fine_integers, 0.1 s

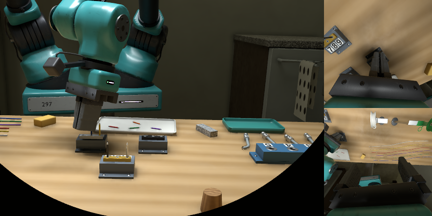R 643 -309 1145, 0 0 -100, 0 -100 0, 94. L 700 -70 874, 13 -22 -97, -85 -52 0, 2. Camera 1346 -107 1067, -93 27 -24, 27 96 3
64319,-30892,114488,31415,2,-2,9400,69956,-7023,87412,26121,-14669,3358,192

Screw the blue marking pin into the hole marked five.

64315,-30893,114494,31416,2,-2,9400,69582,-7192,87415,23187,-18554,2989,0
